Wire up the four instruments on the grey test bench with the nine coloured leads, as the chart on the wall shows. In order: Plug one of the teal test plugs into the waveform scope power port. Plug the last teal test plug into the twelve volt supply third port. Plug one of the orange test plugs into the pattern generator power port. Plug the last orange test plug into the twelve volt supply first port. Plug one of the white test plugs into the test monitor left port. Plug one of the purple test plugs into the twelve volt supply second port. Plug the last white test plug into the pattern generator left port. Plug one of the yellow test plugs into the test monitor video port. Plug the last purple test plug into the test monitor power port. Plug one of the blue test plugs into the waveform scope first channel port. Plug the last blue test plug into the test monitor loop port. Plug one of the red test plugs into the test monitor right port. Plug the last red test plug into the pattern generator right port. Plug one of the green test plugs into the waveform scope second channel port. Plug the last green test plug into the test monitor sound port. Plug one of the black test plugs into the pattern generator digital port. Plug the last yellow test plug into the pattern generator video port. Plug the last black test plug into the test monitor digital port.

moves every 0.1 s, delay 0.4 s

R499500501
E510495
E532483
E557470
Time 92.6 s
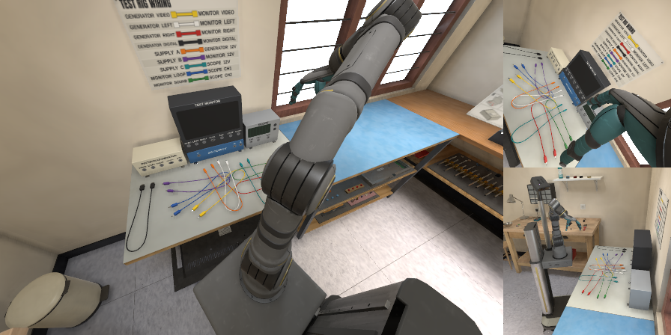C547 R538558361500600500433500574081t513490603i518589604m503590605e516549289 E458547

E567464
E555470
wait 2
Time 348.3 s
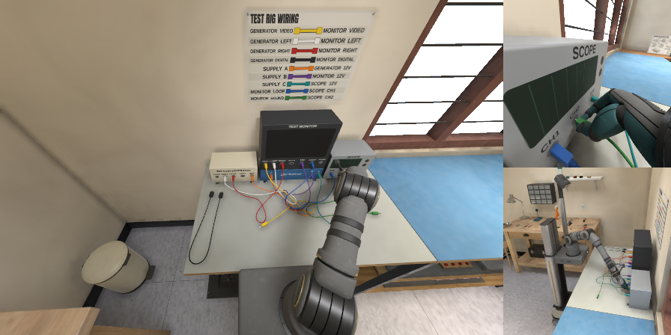C545 R621667404489576564599500516000t512531604i513549605m506538553e565587315 E497545

R493502509
hold
hold
hold
R496501504
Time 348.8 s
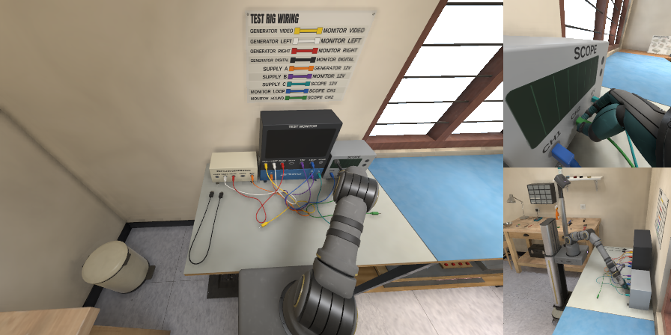C545 R621667404489576564599500516000t512532603i513550605m506538553e565588315 E497545

R497501502
R498501500
R499501498
R499501498t505533480i508465478
hold
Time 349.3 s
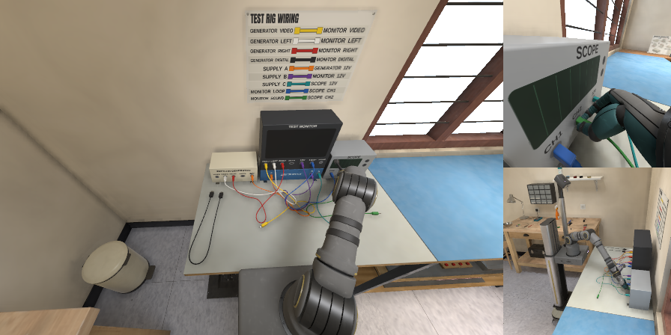C545 R621667404489576564599500516000t512532603i513550605m506538553e565587315 E497545

hold
R498500499
hold
Rt502526487i506472485
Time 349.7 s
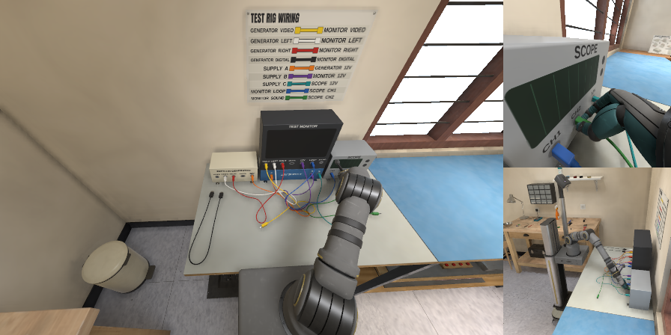C545 R621667403489576564599500517000t513532603i513550605m506538553e567587313 E497545

R499500500t501509497i502490497
R499500501500500500500t500499500i500501500
Rt500499500i500501500
Rt500499500i499501500
Rt500498500i500501500
R500498498t500493500i500505500m500500501
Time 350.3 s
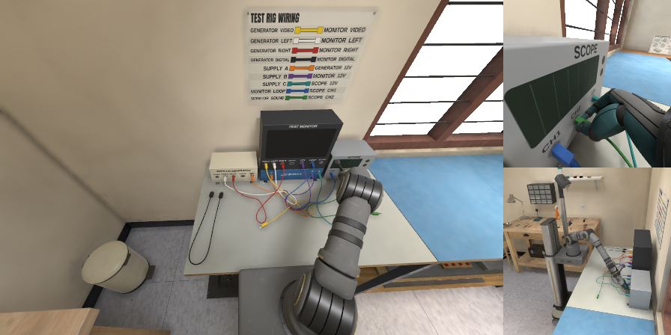C545 R621667403489576564599500517001t513531604i513551606m506538553e567587313 E497545

R501487489t500488500i500511499m500501503
R501474478500502500500m500499506
R501468468501511500500i500504500m500500505
R501471463501522500500m499500505e463467495
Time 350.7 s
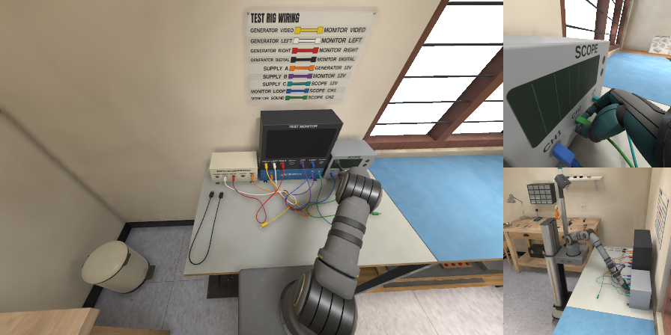C545 R621667403489576564599500517006t513528604i513554606m506538553e567587313 E497545

R502476463502531500500m499499504
R503481464503536499500t500499501m500499503
R503487465502538499500
R502493466501538500500
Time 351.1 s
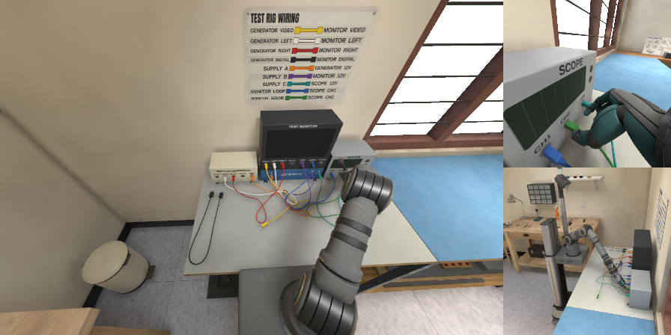C545 R622658394496575566600500506019t513518604i513562605m505538559e563576309 E497545

R501497466501538500500
R501499467501538499500
R501501468501538499500
R502502469501538498500
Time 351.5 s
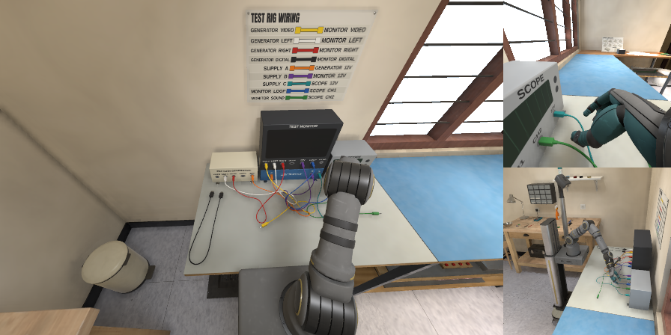C545 R624652382524573564593500464020t513517605i513562605m505537562e552572310 E497545

R502505469501538498500
R502507470501538498500
R502511470501538498500
R503514471500537498500
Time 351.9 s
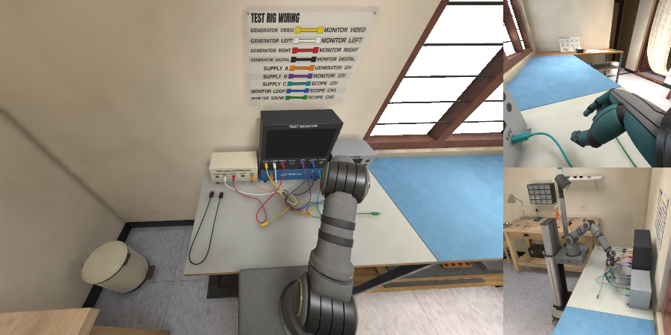C545 R625652371551571548569501427020t513517605i513562605m505537562e551573311 E497545

R506518474500533498500
R509521479500527498500
R511523487500518499500
R511521493
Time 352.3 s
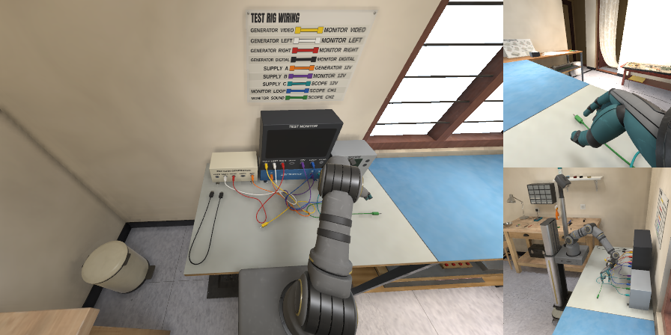C545 R627655359569569522530500405020t513517605i513562605m505537562e554581316 E497545

R508514498
hold
R502502500
hold
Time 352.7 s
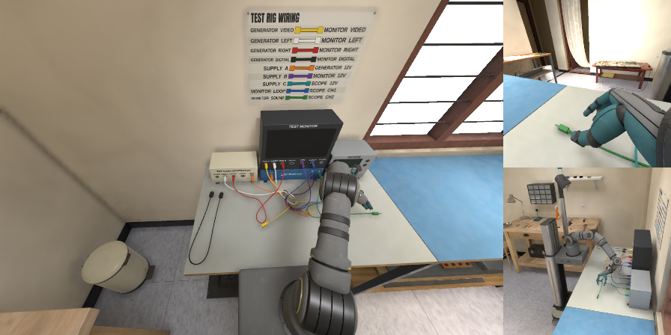C545 R630663353573568504505500400020t513517605i513562605m505537562e559592320 E497545

R500500500
R502500500t500502500i500498500
R511504498500498500500t500506499i500495499
R522510496500497500500t500502500i500498500
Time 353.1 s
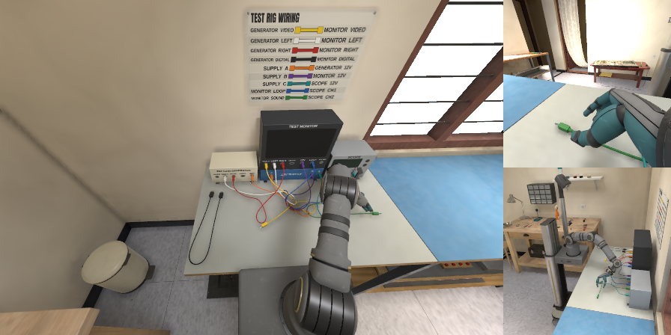C545 R631665353573568504505500400020t513517605i513562605m505537562e560594320 E497545

R529515494500497500500
R530517494500497500500
R523517495500497500500
R515516497
R508516498
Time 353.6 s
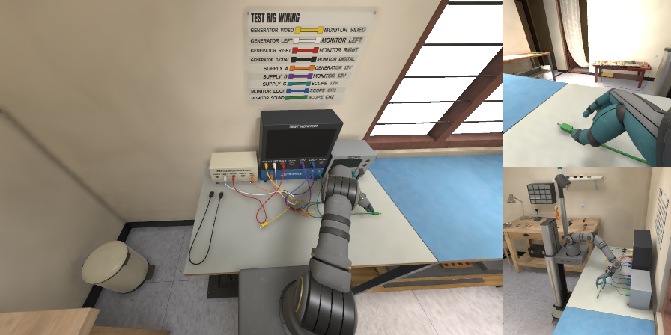C545 R636667352573568505507500400015t513520604i513559605m506537562e563597320 E497545

R503515499
R501512500
R500508501
hold
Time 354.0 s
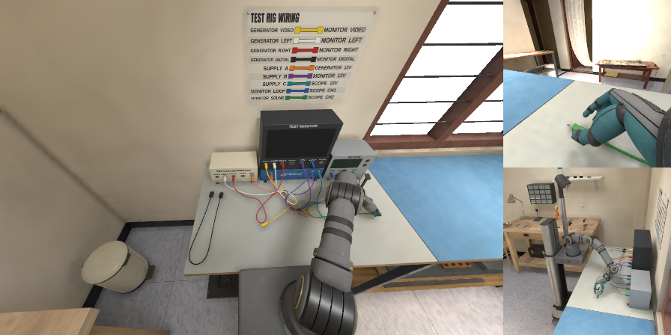C545 R643673350573568507510500400016t513519605i513560605m506537562e566602319 E497545

R500502500
hold
hold
Rt500505500i500495500
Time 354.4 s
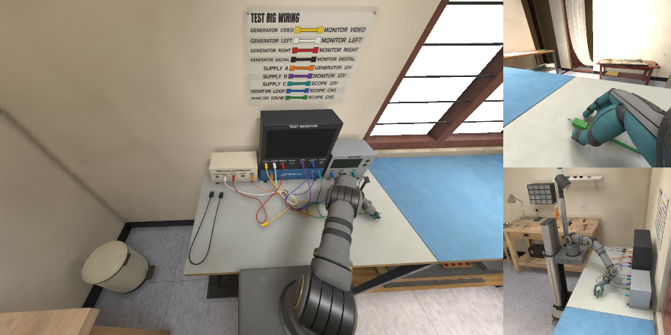C545 R644677350573568507510500400016t513519605i513560605m506537562e567605319 E497545

hold
Rt500506500i500495500
Rt499505500i500495500
Rt499505500i500495500
Rt499506500i500494500
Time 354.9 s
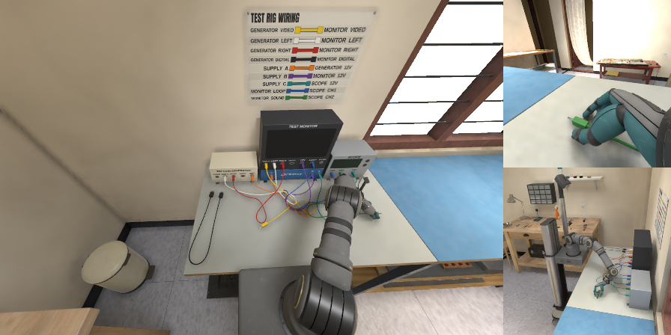C545 R644677350573568507510500400012t513522605i513556605m506537562e567605319 E497545

Rt500506500i501494500
Rt499503499i500498499
Rt500508497i501492497
Rt501515494i503486494m500500497
